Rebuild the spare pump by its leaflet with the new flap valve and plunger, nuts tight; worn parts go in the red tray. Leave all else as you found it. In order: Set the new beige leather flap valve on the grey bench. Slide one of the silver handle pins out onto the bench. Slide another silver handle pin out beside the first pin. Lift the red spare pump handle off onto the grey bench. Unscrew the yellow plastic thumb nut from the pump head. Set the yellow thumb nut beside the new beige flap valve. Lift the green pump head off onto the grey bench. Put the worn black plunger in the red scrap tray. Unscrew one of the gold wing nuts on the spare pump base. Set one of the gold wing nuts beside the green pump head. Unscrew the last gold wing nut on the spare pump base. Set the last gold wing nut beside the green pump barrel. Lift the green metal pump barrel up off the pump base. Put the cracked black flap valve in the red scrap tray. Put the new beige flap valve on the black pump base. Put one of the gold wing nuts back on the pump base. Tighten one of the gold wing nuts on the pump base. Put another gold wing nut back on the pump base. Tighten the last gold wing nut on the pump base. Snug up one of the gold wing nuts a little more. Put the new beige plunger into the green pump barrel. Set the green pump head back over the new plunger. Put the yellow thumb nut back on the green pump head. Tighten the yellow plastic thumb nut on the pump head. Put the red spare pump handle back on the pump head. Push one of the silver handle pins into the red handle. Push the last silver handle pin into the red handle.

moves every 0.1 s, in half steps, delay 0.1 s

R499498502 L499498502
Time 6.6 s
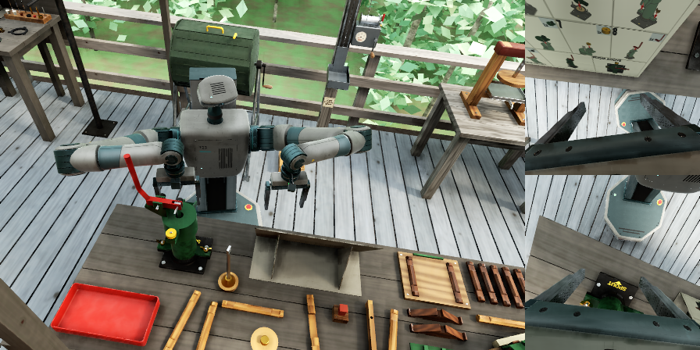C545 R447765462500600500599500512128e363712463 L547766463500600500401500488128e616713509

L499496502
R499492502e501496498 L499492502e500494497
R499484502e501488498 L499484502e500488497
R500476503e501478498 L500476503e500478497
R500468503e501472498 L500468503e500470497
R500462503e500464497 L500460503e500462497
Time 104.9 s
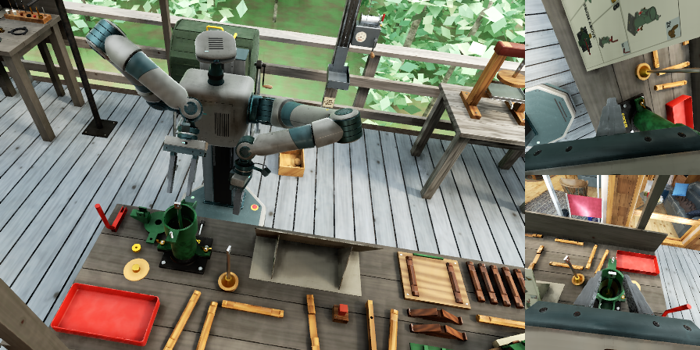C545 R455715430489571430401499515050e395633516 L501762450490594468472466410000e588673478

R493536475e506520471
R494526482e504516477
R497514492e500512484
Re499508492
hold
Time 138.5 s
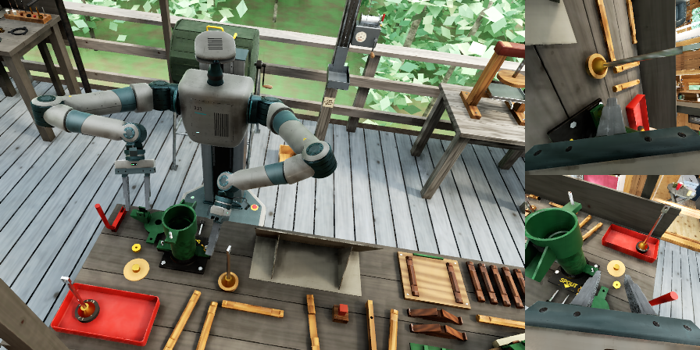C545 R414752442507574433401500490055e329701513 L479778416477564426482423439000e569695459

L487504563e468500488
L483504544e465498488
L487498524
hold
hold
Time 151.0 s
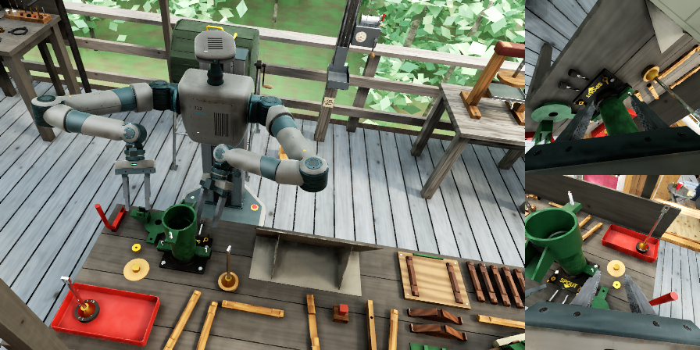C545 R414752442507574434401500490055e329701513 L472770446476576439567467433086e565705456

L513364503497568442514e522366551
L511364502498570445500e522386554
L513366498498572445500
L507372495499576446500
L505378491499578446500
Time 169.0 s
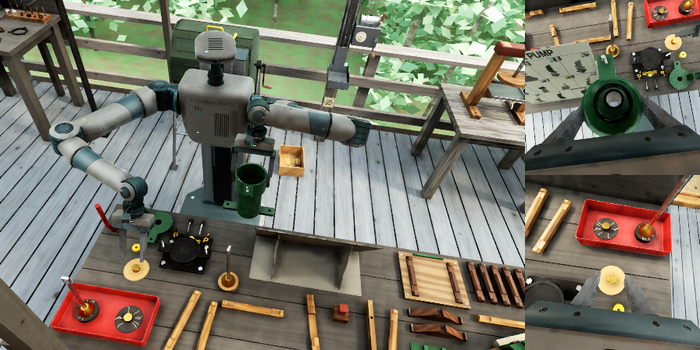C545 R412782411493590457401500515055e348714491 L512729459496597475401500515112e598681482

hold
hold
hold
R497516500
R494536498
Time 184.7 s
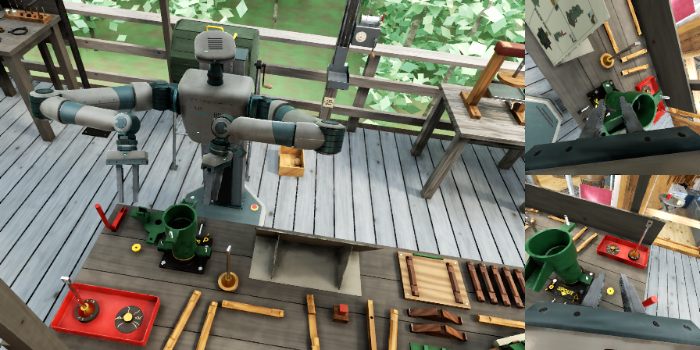C545 R408740441506570429400500492035e326698519 L478737441485587454465452420034e573678467

L506586505502424555500
L502590504503426558500
L500592503503426558500
L496596505504426559500e498606472
L492598506506428561500
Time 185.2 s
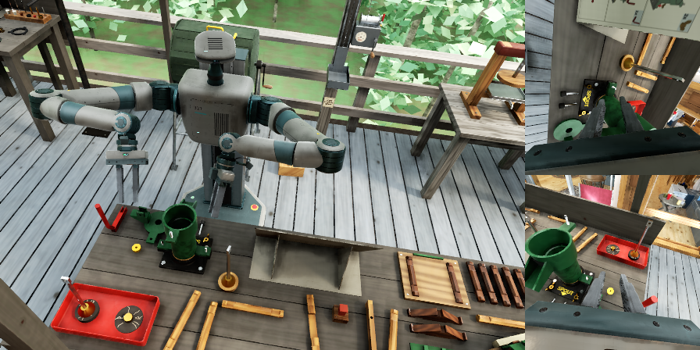C545 R408740441506570429400500492035e326698519 L480757442479580444535453419034e576696462

L485594508506434561500
L481588507505440558500
L478576507505450552500
L478564507504458544500e480604496
L479548509502468534500e479578497
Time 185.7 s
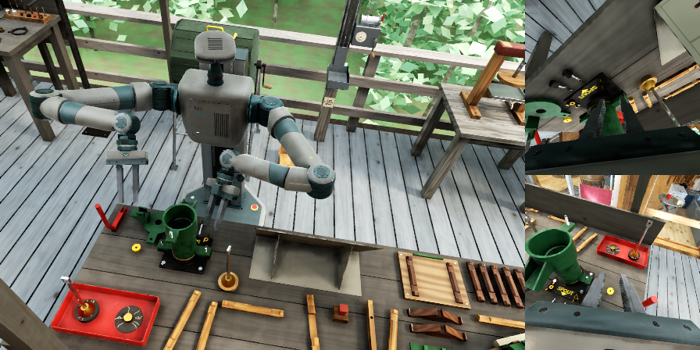C545 R408740440506570429400500492035e326698519 L477777443475573436584483448034e573723458

L483536507503476524500
L487528502501486514500
L493524496
L498516496
hold
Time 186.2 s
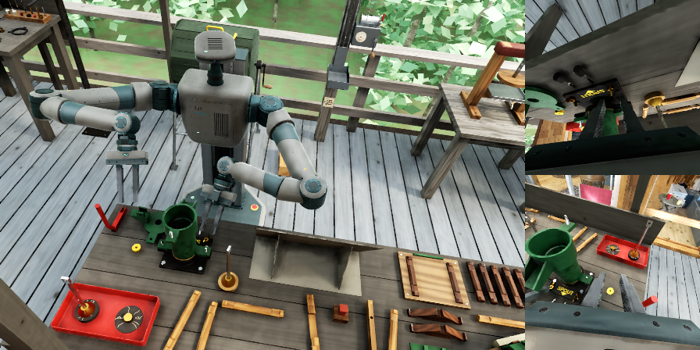C545 R408740441506570429400500492035e326698519 L473786443473569433593500463034e569736457

hold
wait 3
L500498500
L498498499
hold
hold
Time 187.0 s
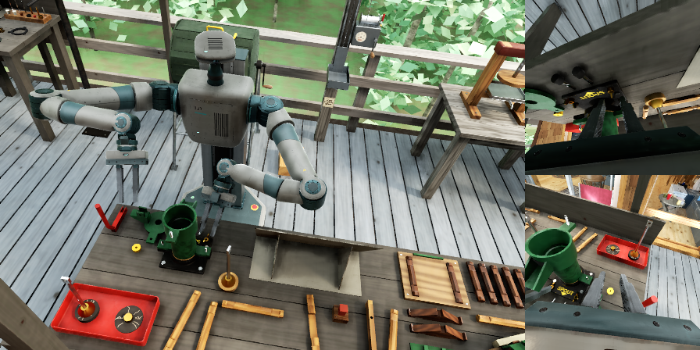C545 R408740441506570429400500492035e326698519 L473787443473569433593500463034e569737457

hold
L498512499
L495526493500500503500
L494536489
L495534488
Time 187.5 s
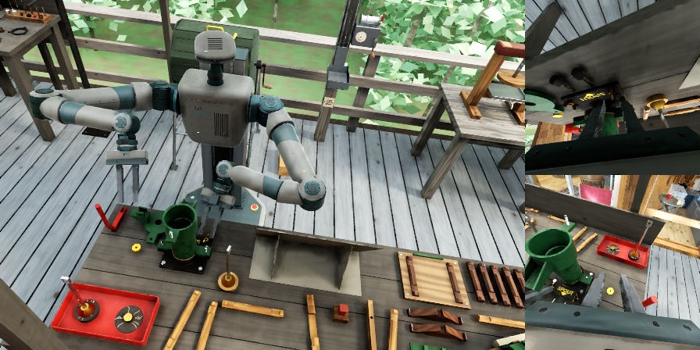C545 R408740441506570429400500492035e326698519 L472790442473569433593500463034e569738458

L498526490500500500500
L500520494
L500512497
hold
hold
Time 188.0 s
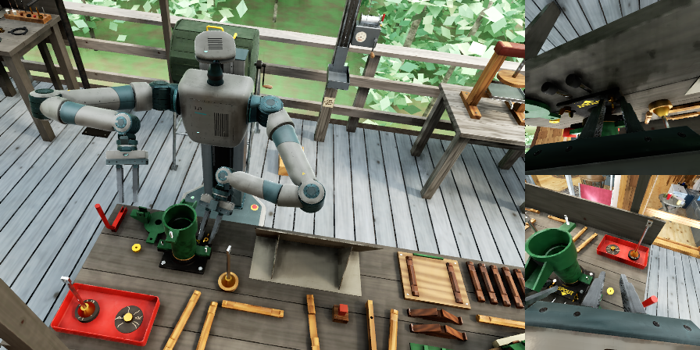C545 R408740441506570429400500492035e326698519 L471795440473569433593500463034e570742459

L500498503500500500466
Le497492497
hold
hold
L502498501
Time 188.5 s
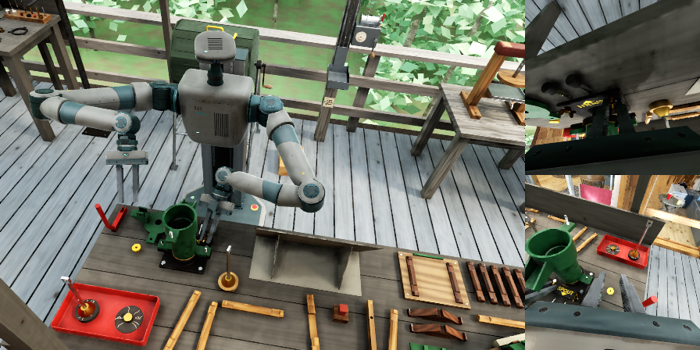C545 R408740441506570429400500492035e326698519 L471795440473569433593500463017e569742458

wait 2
L502478501
L501458498
L505436488
L510428477e515442497
L514422462
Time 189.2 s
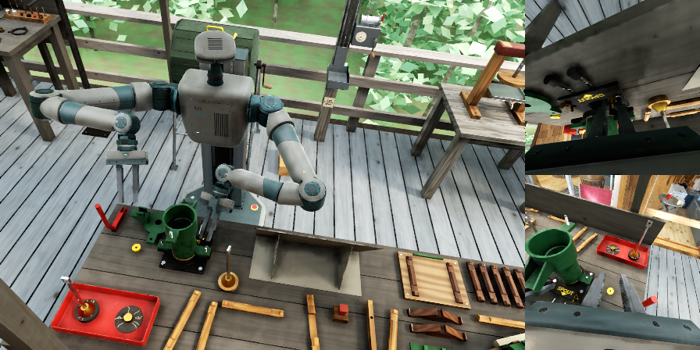C545 R408740441506570429400500492035e326698519 L471790439473569433593500463017e570738458

L518424452
L514436444
L510452440
L500470442e510478504
L496484446e504486501
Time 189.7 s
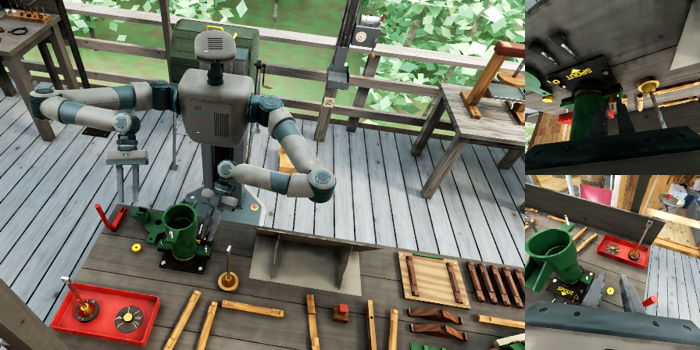C545 R409740441506570429400500492035e326698519 L474776429473570434593500463017e576726459

L494498461e503496500
L498506475
L499506489
hold
hold
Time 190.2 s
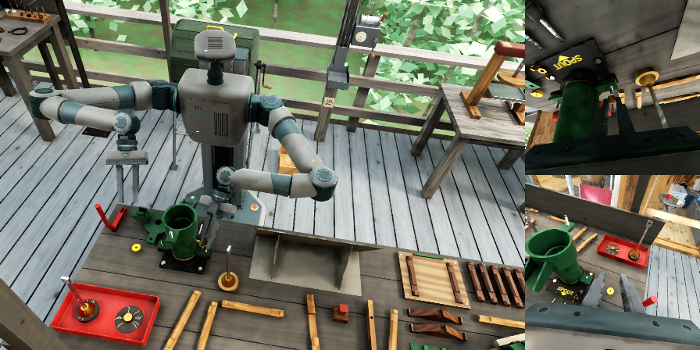C545 R408740441506570429400500492035e326697519 L473775420473570433593500463017e576725459

hold
hold
hold
L500500503
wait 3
L502498504
L502500504500498500500
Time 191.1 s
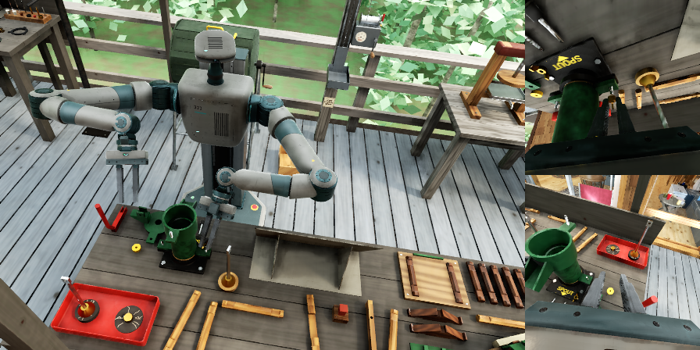C545 R408740441506570429400500492035e326697519 L473775420473569433593500463017e576725459

L503504503500496503500
L502508501
L502510501
L502510501500500500500
L500512503
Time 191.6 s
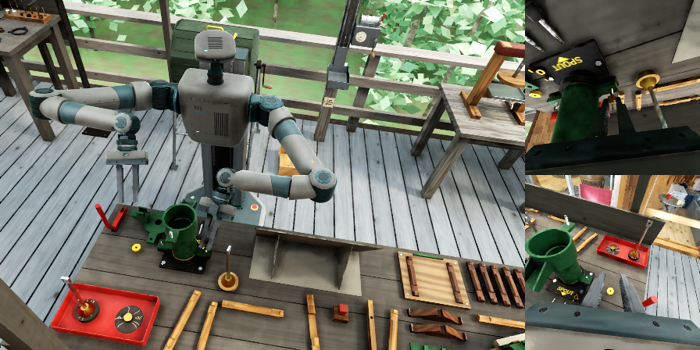C545 R408740441506570429400500492035e326697519 L473777420473569433593502464017e576727459

L500512503
L500514503
L500514503
L500512503
hold
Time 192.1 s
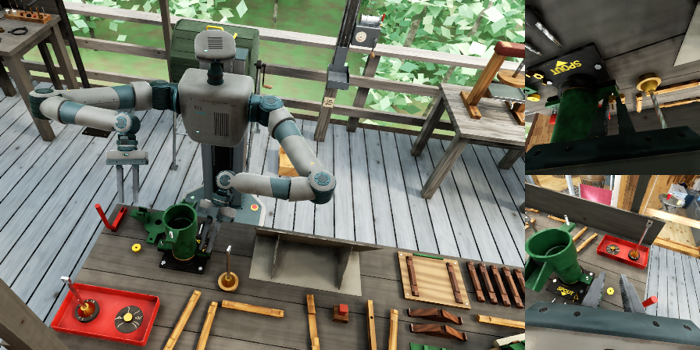C545 R409740440506570429400500492035e326697519 L473780420474570433593501464017e576729459

hold
hold
L502498501500500500500
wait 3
L500498503500500500515
hold
hold
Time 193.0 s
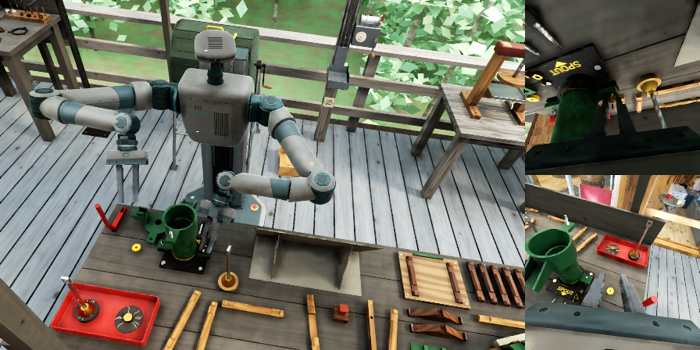C545 R408740441506570429400500492035e326698519 L473780420474569433593501464031e576730459

L502486504
L501466508
L502454510498506493500
L503458508493516483500
L507472504488530468500
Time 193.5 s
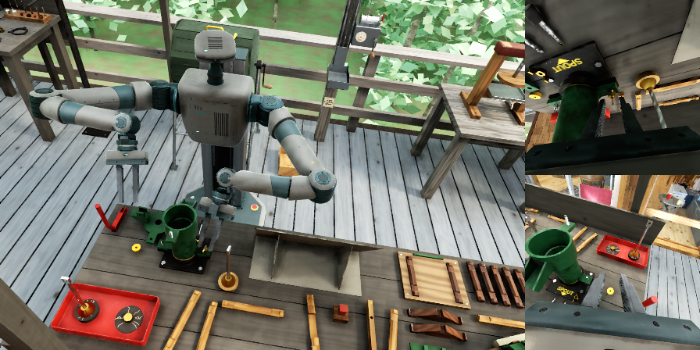C545 R408740440506570429400500492035e326697519 L474776421474569433593500464032e576727459

L510484498483540456500e500452497
L512492495476550445500e498442499
L512492495473558437468
L515494497471562430500
L517492496471564427500
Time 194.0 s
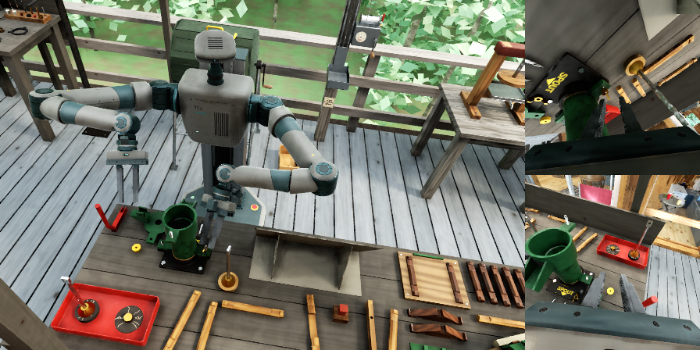C545 R408740441506570429400500492035e326698519 L475773420476568431572465440026e575716459

L518496494472564428500e492440503
L518498494472562431500e493440505
L515498495477556438500
L514500496479548448500
L511506496484536460500
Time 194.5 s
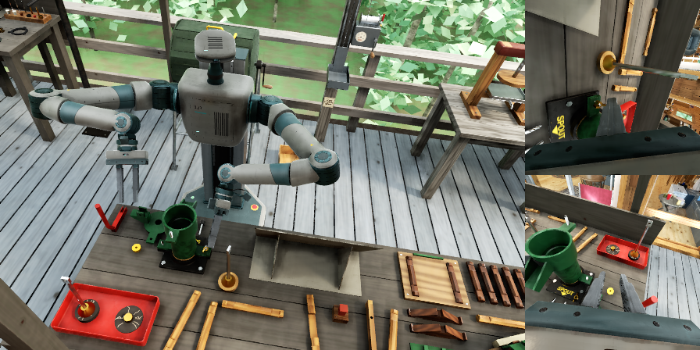C545 R408740441506570429400500492035e326697519 L479772419478565428510428432000e574703459

L508516499488526471500
L504524501493514483500
L502528501497506492500
L495524490500502497500
L484514473e481506491
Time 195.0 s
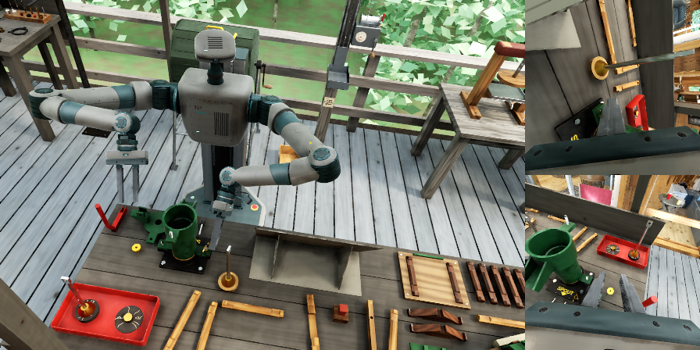C545 R408740441506570429400500492035e326697519 L480776418478564426482423439000e573701459

L465504470e466498487
L449500482e445498481
L441498504e436502479
L442498521e438502480
L456498536
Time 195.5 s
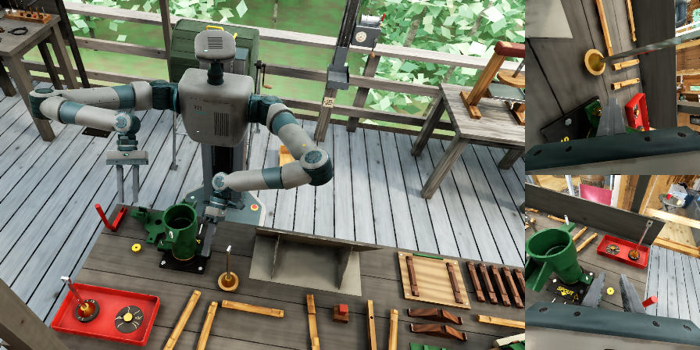C545 R409740440506570429400500492035e326697519 L473778414479564426481423438000e565702456

L478500550
L501500559
L516500564
L531502553
L544504535e536500510
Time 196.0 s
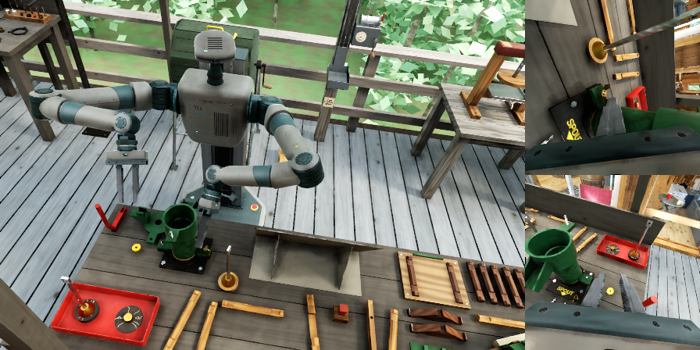C545 R408740440506570429400500492035e326698519 L468777423478564426481423439000e559703454

L557500507e557496517
L567500487e570496523
L557498468
L536498449
L507500440
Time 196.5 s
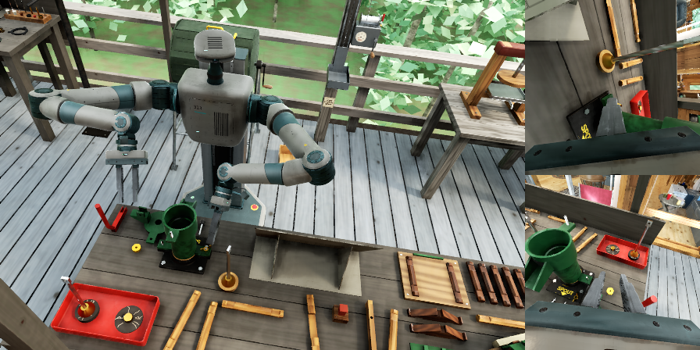C545 R408740441506570429400500492035e325697519 L479778425478564427481423439000e570702458

L487500439
L468500451e472498489
L450500472e448498481
L439498500e435498478
L439496518e433502479
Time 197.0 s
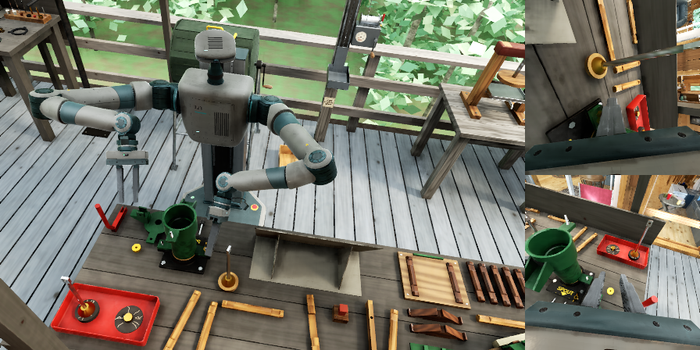C545 R409740440506570429400500492035e326698519 L476778414478565427481424438000e569702457

L451496535e445502484
L474500549
L497500558
L513502564
L517502554
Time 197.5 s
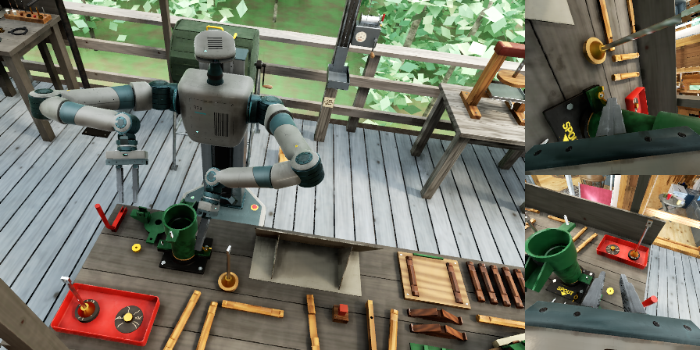C545 R408740440506570429400500492035e326698519 L467778420478564426481423439000e559702454

hold
L507498514
hold
hold
hold
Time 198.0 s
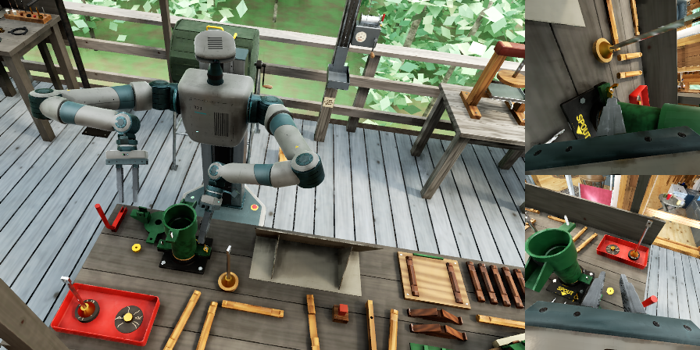C545 R408740441506570429400500492035e326698519 L469778427478564427481423439000e559703454

hold
hold
L503498500
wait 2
L521498503
L543498503e539496513
L563500494e562496520
L567500481e570496523
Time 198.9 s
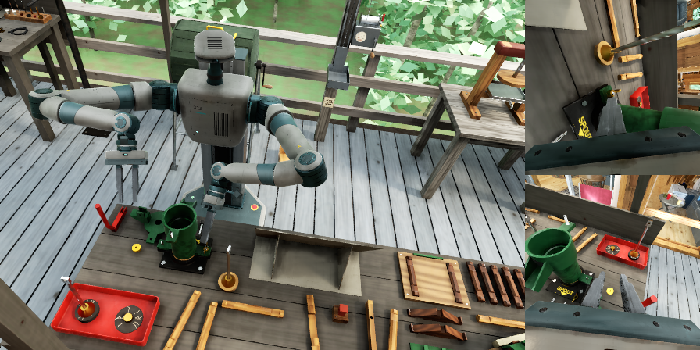C545 R408740441506570429400501492035e326698519 L473778427478564427481423439000e562703455

L551498462e561498521
L529500448e538500514
L503500439e512500505
L483500440e485500495
L463500457e462500486
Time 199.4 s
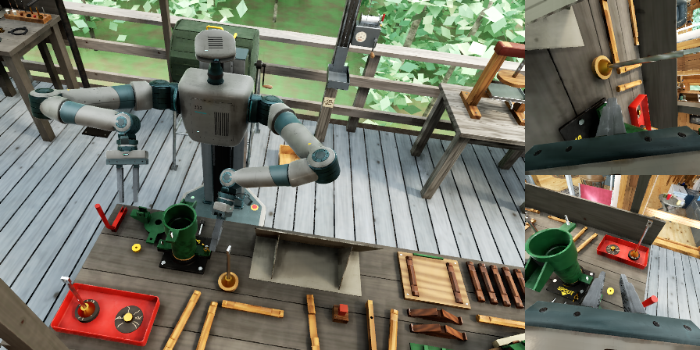C545 R409740441506570429400500492035e326697519 L480778418478564427481423439000e573702459

L445500481e446502480
L438498507e435502478
L439498521e436504479
L457498537e449504485
L478500550e471506491
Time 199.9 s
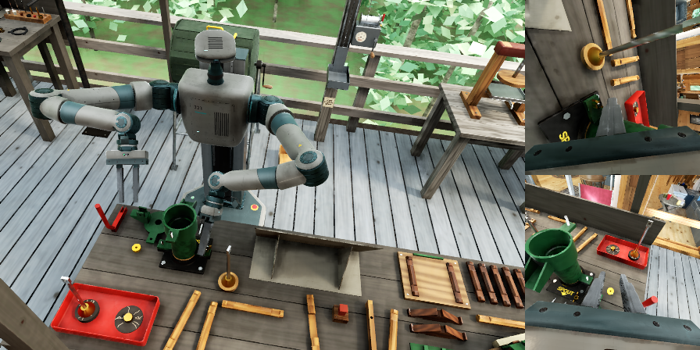C545 R409739441506570429400500492035e326697519 L469778415478564426481423439000e563702455

L502500562e490506496
L516500564e503506500
L532504552e520504504
L546504532
L559500506
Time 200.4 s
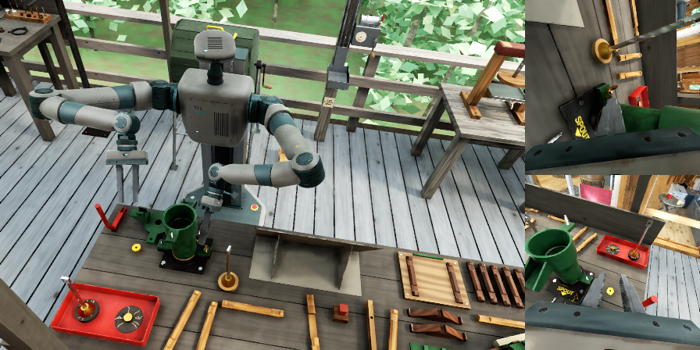C545 R408740441506570429400500492035e326698519 L470778426478564426481423439000e560702454

L566500488
L556498466
L535498448e544494517
L508498438e515494507
L487500439e487494497
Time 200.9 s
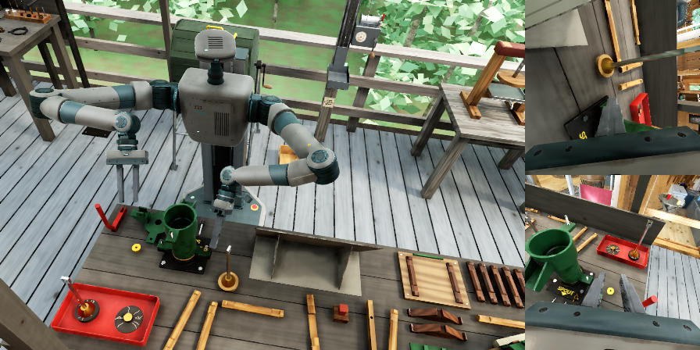C545 R409740441506570429400500492035e326697519 L481779421478564427481423439000e572703459

L466500454
L449500474
L438498502
L439496518
L454498534e449500485
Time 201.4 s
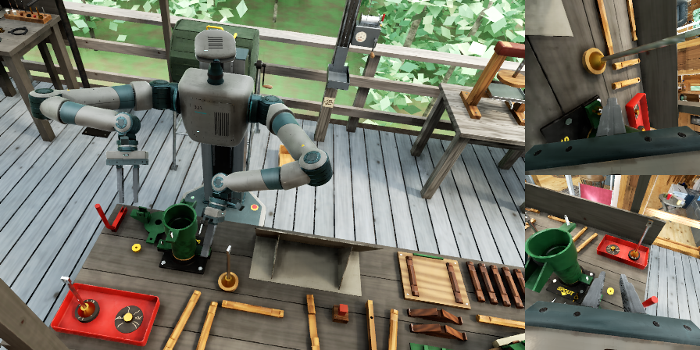C545 R409740440506570429400500492035e326697519 L472779414479564427481424438000e566702456

L474500549
L497500561
L513500564
L529502555
L544504538
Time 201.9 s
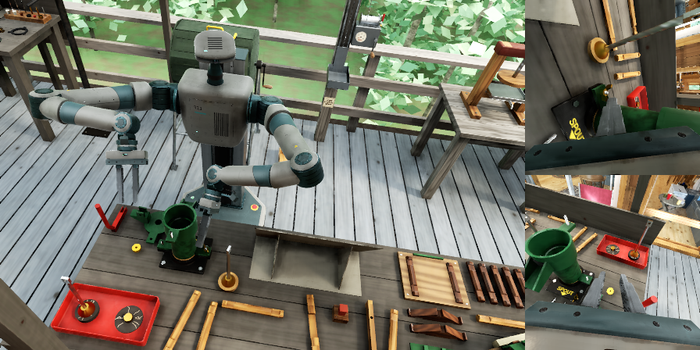C545 R408740440506570429400500492035e326698519 L468778424478564426481423439000e559702454

L557500510e559500517
L567500490e570496523
L557500468e563494523
L540498450
L513500440
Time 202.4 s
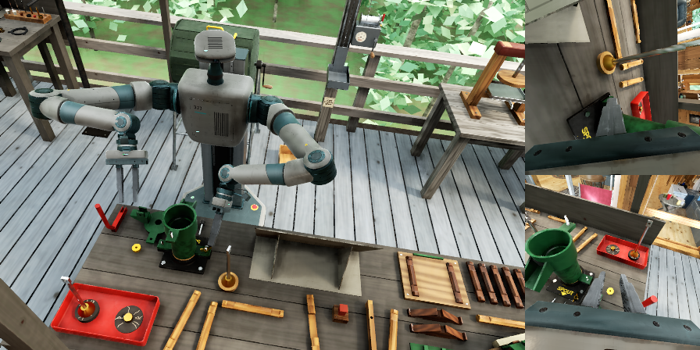C545 R408739441506570429400500492035e325698519 L480779424478564427481423439000e570702458

L493500438
L481500452
L477500472
L477498493
L477496502e474498491
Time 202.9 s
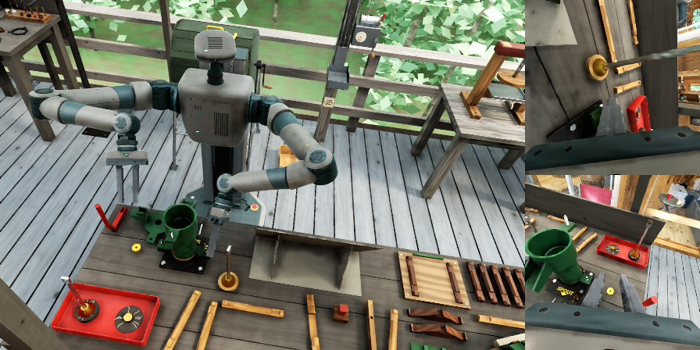C545 R408740440506570429400500492035e326698519 L478779413478565427481424438000e571702458

L479496506e475496492
L481496510
L486496509
hold
L495496509
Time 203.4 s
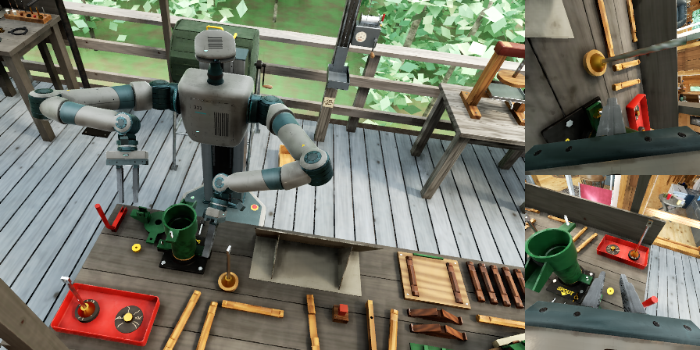C545 R409740440506570429400500492035e326697519 L475779413479564426481423438000e566702457

hold
hold
R515512510 L499478507
R531532519 L501460508
R548562524 L504444520
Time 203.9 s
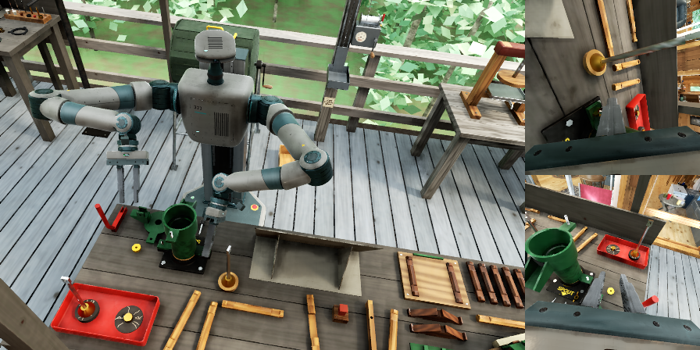C545 R410741441506570429400500492035e326697518 L474778414479564426481423439000e566702457

R558586519 L515444532e518460516
R563606507e544556427 L523446549503500500500e523456520
R564614500e551566425 L532448567507500498500e527450524
R567612502e558572424 L544456581518500494500e533444532
R573608510e566580424 L556466588532500491500
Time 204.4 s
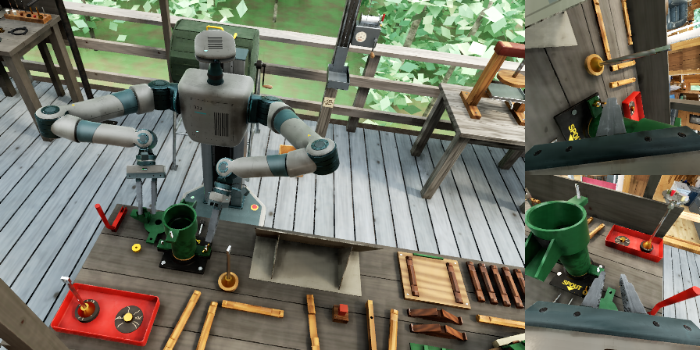C545 R422761443506570429400500492035e334707505 L478766423478566428481425437000e570693460

R581598520e575578422 L569476592543500487500
R583588527e584574427 L577482591550500485500
R574572527e575566441 L575486584547500485500
R560556523e562556456 L569490573543500487500
R535542512e539540476 L554492557533500489500
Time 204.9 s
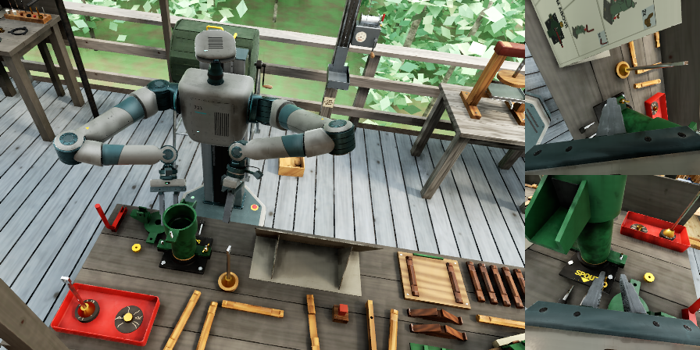C545 R439781447506570429400500492035e350723489 L493762442485586452475449417000e583680471

R517532502e523526488 L540494543526500491500
R504518498 L526494531518498494500
R500508500 L517496523512498495500
L511498515507500498500
hold
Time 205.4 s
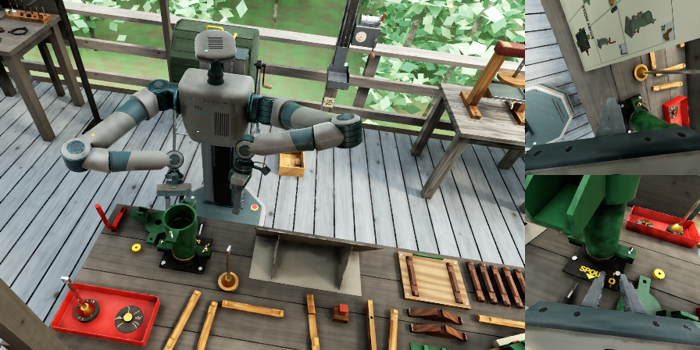C545 R442787448506570429400500492035e355728486 L501761450490594466473465410000e590677477

hold
hold
L499498502
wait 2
R499498502 L497498503
R497500500 L496498502
hold
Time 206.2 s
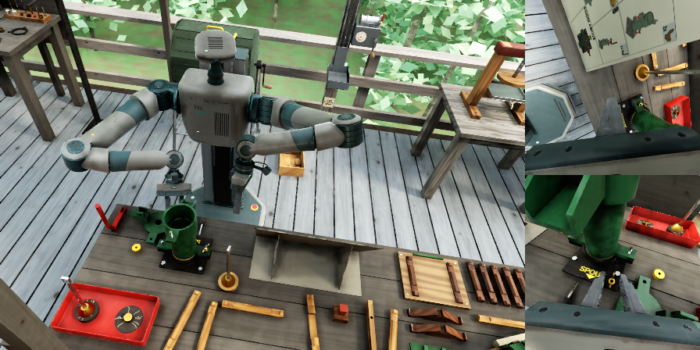C545 R442787448506570429400500492035e355728486 L501761450490594467473466410000e590678477

hold
R499498502
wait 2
R500510497
R499524492497500500500
R499534489
